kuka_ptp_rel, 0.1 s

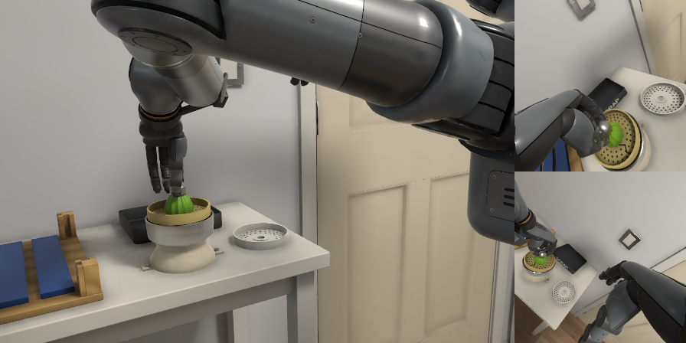R joints 112 41 -64 100 -98 98 -98, 429 87 314, 0 0 -100, 100 0 0, 96, tips 17 -13 122, 29 106 123, 6 107 125, -18 107 121. L joints 96 102 -102 124 87 -40 25, 557 312 138, -1 -2 -100, -94 33 1, 17, tips 16 -32 122, 25 -67 124, 6 -63 123, -14 -62 121. Torso joints 615. Base. Camera -193 646 344, 81 -55 -22, -57 -82 -4

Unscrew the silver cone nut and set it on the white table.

R: PTP_REL {A1 0.03, A2 0.00, A3 0.02, A4 -0.07, A5 0.03, A6 0.03, A7 -0.06}
L: PTP_REL {A1 4.05, A2 -1.18, A3 -4.77, A4 1.48, A5 -7.30, A6 -4.45, A7 14.84}
L: GRIP(2.0)
